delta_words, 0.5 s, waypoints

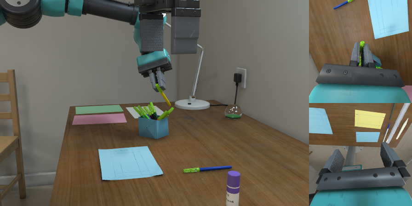R 19 11 493, 0 100 0, 43 0 -90, 94. L 13 143 931, 18 85 -50, -93 31 19, 9. Camera 327, 0 21 98, 100 0 0

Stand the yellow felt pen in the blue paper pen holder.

L left 16 up 7 away 27 tipnear 13 ccw 17 tipleft 5 close 9
